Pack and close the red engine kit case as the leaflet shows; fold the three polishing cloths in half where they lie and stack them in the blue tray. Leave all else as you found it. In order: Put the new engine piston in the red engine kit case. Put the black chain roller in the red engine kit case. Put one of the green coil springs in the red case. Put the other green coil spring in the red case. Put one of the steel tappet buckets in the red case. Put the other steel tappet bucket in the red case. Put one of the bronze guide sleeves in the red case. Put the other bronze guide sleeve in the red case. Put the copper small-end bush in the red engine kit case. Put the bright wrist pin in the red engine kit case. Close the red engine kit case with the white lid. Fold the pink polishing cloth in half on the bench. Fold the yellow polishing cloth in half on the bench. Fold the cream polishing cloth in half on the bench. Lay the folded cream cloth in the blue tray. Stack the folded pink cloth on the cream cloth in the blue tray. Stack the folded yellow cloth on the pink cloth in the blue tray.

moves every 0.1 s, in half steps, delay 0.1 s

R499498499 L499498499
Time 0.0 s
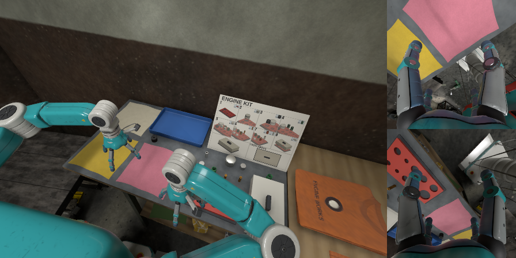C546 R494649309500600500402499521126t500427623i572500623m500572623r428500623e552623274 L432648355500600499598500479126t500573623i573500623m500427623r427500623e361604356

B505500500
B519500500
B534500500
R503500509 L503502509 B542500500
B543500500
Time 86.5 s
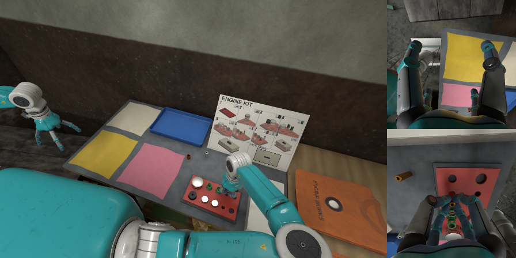C546 R543682332500600500408500460007t500490623i511500623m500511623r491500623e557606264 L362645374500600500446500584126t500573623i573500623m500427623r427500623e293594356

R497500497
hold
hold
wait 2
Rr509500496
hold
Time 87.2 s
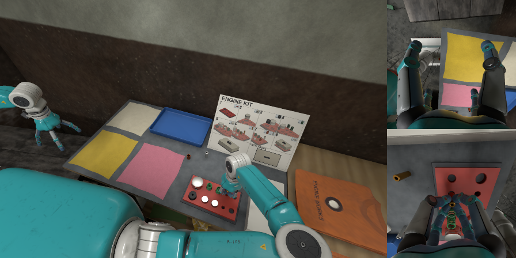C546 R542683332500600500408500460007t500490623i511500623m500511623r490500623e557606264 L362645374500600500446500584126t500573623i573500623m500427623r427500623e293594356

hold
hold
R501498499
hold
R500500497
R499502499
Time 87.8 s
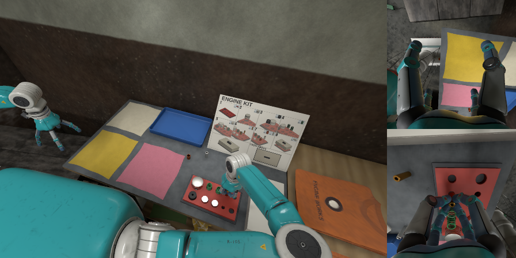C546 R542683332500600500408500460007t500490623i511500623m500511623r490500623e557606264 L362645374500600500446500584126t500573623i573500623m500427623r427500623e293594356

R499504499
R500504500
R500504500
R501504499
R500504497
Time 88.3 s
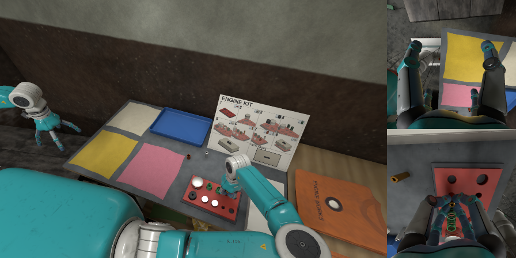C546 R542684332500600500408500460007t500490623i511500623m500511623r490500623e557607265 L362645374500600500446500584126t500573623i573500623m500427623r427500623e293594356

R499504499r510500494
hold
R500500500
hold
hold
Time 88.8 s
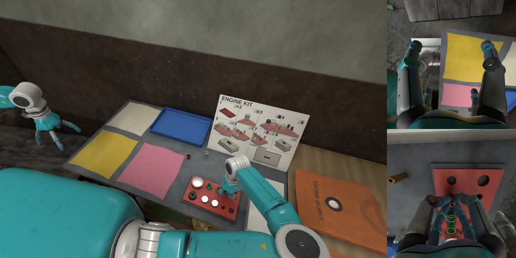C546 R542686332500600500408500460007t500490623i511500623m500511623r491500623e557608265 L362645374500600500446500584126t500573623i573500623m500427623r427500623e293594356

hold
Rt500503499i495500498m500495498r505500498
Rt500499500i499500500m500499500r501500500
Rt500498500i501500500m500502500r499500500
Rt500497500i503500500m500503500r497500500
Rt500497499i504500499m500504499r496500499
Rt500493500i508500500m500507500r491500500
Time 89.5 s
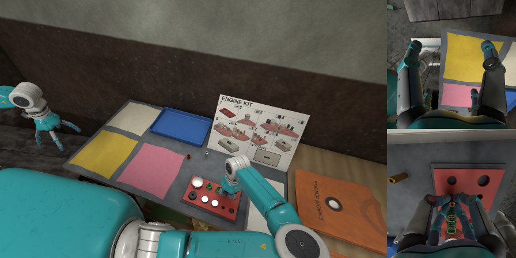C546 R542686332500600500408500460012t500487623i513500623m500513623r488500623e557608265 L362645374500600500446500584126t500573623i573500623m500427623r427500623e293594356

Ri506500500
Rr494500500
Rt500498500
hold
hold
hold
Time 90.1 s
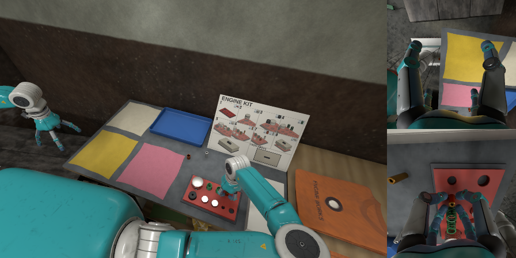C546 R542686332500600500408500460025t500481623i520500623m500519623r480500623e557608265 L362645374500600500446500584126t500573623i573500623m500427623r427500623e293594356

R499494499
R499488499
R499478499
R500470500
R507462504
R515458513
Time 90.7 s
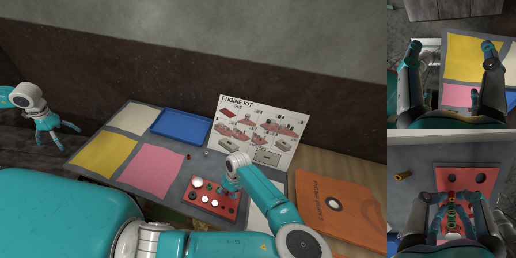C546 R543680333500600500408500460025t500481623i520500623m500519623r480500623e557605264 L362645374500600500446500584126t500573623i573500623m500427623r427500623e293594356

R531470531
R546486547
R555496553e512554541
R553498552e508546543
R545500546e505542540
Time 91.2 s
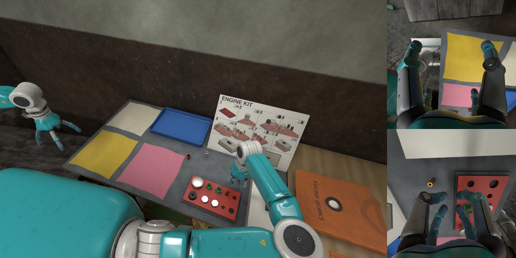C546 R555676345500600500408500460025t500481623i520500623m500519623r480500623e559615272 L362645374500600500446500584126t500573623i573500623m500427623r427500623e293595356

R536506537e502536534
R527512524e503530525
R515514513
R507510504
R501508501
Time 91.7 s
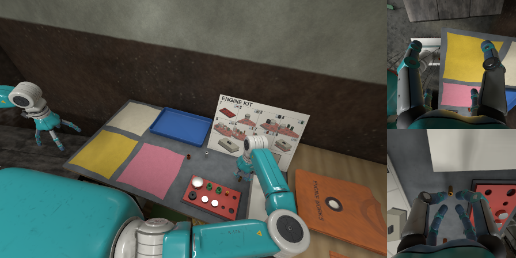C546 R561679351500600500408500460025t500481623i520500623m500519623r480500623e559622278 L362645374500600500446500584126t500573623i573500623m500427623r427500623e293594356

hold
hold
R500498497
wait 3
R499500499t500502499i497500499m500496499r503500499
R500502500t500506498i492500497m500491497r508500497
R500510500t500502500i498500499m500497499r502500499
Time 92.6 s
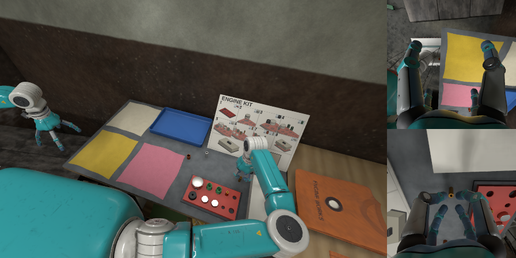C546 R561680351500600500408500460023t500482623i519500623m500518623r481500623e559623278 L362645374500600500446500584126t500573623i573500623m500427623r427500623e293594356

R500516500t500499501i502500501m500502501r499500501
R499520499i504500502
R499522499
R501520499
R501514499m500501500
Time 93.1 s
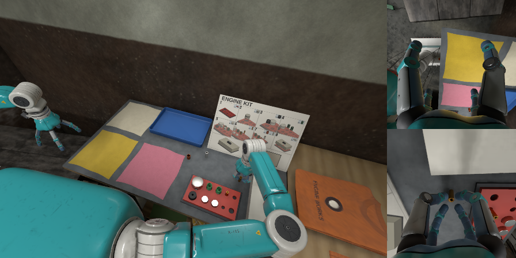C546 R561686351500600500408500460023t500482623i519500623m500518623r482500623e559625279 L362645374500600500446500584126t500573623i573500623m500427623r427500623e293594356

R500508500
R499504499
hold
hold
hold
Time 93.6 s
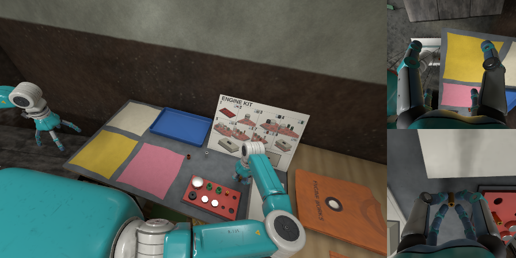C546 R561688351500600500408500460024t500482623i519500623m500519623r482500623e559626279 L362645374500600500446500584126t500573623i573500623m500427623r427500623e293594356

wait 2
Rt500505500i495500500m500495500r505500500
hold
Rt500505500i495500500m500495500r505500500
Rt500505500i494500500m500494500r505500500
Rt500505500i495500500m500494500r505500500
Rt500505500i494500500m500494500r505500500
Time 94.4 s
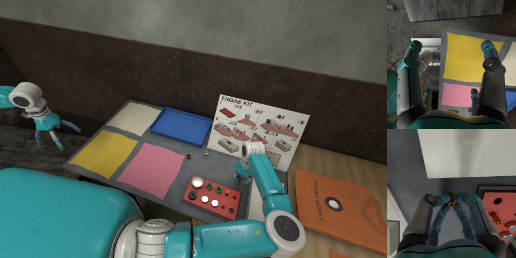C546 R561688351500600500408500460010t500489623i512500624m500512624r488500623e559626279 L362645374500600500446500584126t500573623i573500623m500427623r427500623e293594356

R500498500t500500499i494500500m500499500r506500500
Rt500503498i495500497m500494497r505500497
Rt500507496i490500494m500489494r510500494
Rt500508496i489500493m500488493r511500493
Rm500489494r510500494
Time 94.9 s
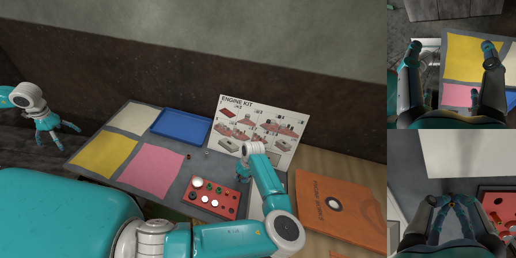C546 R561688351500600500408500460007t500490623i510500624m500511624r490500623e559626279 L362645374500600500446500584126t500573623i573500623m500427623r427500623e293594356

hold
hold
R499494499
R499490499
R501482499
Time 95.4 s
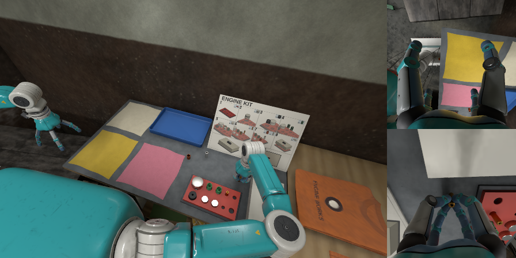C546 R561687351500600500408500460007t500490623i510500623m500510623r490500623e559626279 L362645374500600500446500584126t500573623i573500623m500427623r427500623e293594356

R501474499
R499464499
R497456497
R494448491
R487446481
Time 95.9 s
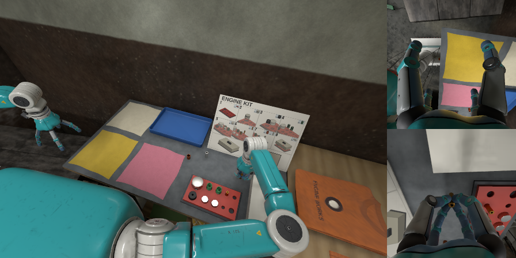C546 R561678350500600500408500460007t500490623i510500623m500510623r490500623e559621278 L362645374500600500446500584126t500573623i573500623m500427623r427500623e293594356

R474462464
R462482450
R458494440
R455496437
R454498439
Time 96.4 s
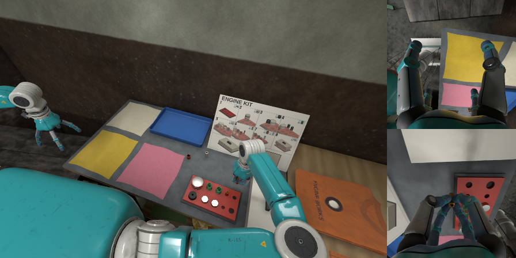C546 R551673337501600500408501460007t500490623i510500623m500510623r490500623e557606266 L362645374500600500446500584126t500573623i573500623m500427623r427500623e293594356

R454498439
R457498439
R458498440
R461506446
R468514456500500500500
